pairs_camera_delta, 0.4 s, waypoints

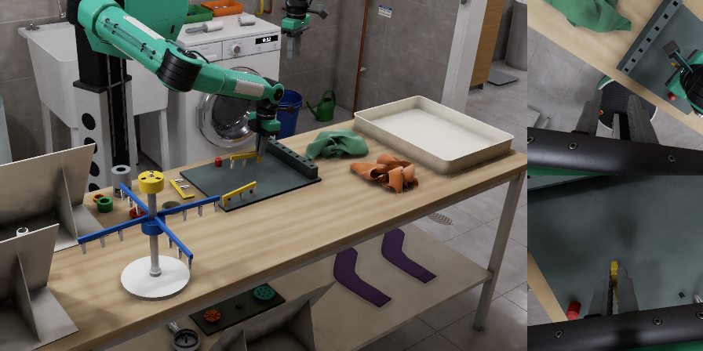R -11 -78 2101, -14 90 41, 59 41 -70, 7. L 98 -400 2116, -4 88 47, -51 39 -77, 31. Base. Camera 1017, 4 -88 -48

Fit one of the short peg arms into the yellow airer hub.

R: position x=+0 y=-35 z=-23 rotation rx=-0.1 ry=+1.3 rz=+1.0 grip=-7 | L: position x=+0 y=+0 z=+0 rotation rx=+0.1 ry=+0.0 rz=+0.0 | base forward=+0 left=+0 turn_left=+0.0
